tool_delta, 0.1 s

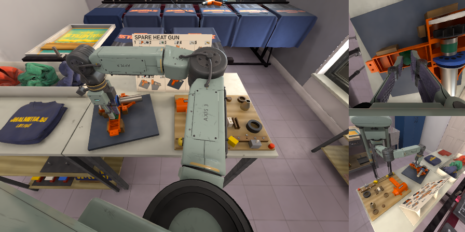R -271 453 394, 0 100 0, 0 0 100, 16. Base. Head 20 50. Camera 536, 0 77 64, 100 0 0

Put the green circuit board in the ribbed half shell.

R500500500499500500511 B500500500
